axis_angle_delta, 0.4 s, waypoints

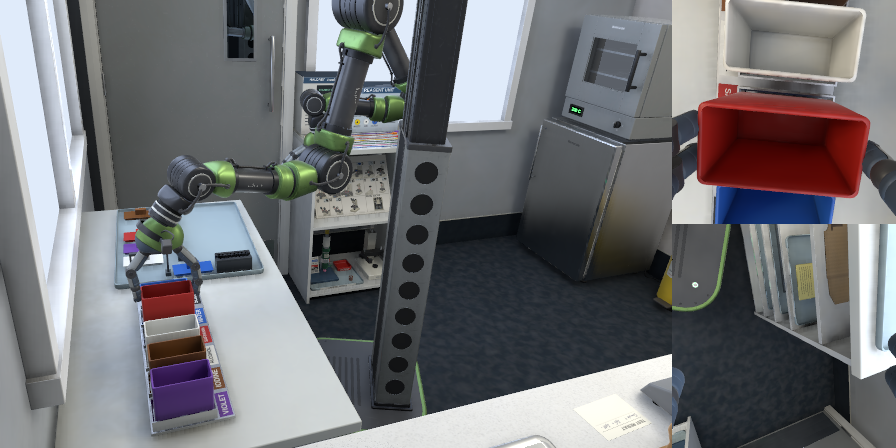R 225 -174 128, 35 18 -92, 87 31 39, 126, tips 0 -75 146, 12 74 147, -12 74 147. L 452 570 134, -9 15 -98, 92 38 -3, 94, tips 0 54 145, 12 -57 146, -12 -57 147. Base. Camera 136 1503 746, -2 -90 -43, -100 -1 7

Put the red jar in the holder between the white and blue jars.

right position: 0.0 0.0 0.0; rotation: 0.90 0.44 0.02 0.1; index: 0.0 0.0 0.0; middle: 0.0 0.0 0.0
left position: 0.0 0.0 -0.3; rotation: -0.59 0.81 0.00 0.1; gripper: 7.9; thumb: 0.0 -2.4 -0.1; index: 0.0 2.2 0.1; middle: 0.0 2.1 0.1
base: 0.0 0.0 0.0
